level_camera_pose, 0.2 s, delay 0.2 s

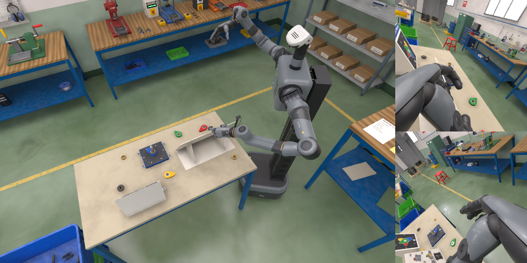R 120 776 1436, -27 52 -81, -87 24 44, 96, tips 17 -13 122, 29 106 123, 6 107 125, -18 107 121. L 78 1105 937, -26 55 79, 95 0 32, 31, tips 17 -14 109, 27 -79 110, 6 -44 74, -13 -40 66. Base. Camera 1415, -3 77 63, 100 4 0
R530694609473552419413524544096t500500500i500500500m500500500r500500500 L520776484474555579595500532031t500500500i500500500m500500500r500500500 B500500500

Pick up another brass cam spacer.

L528792466469567567591501541031r500501499
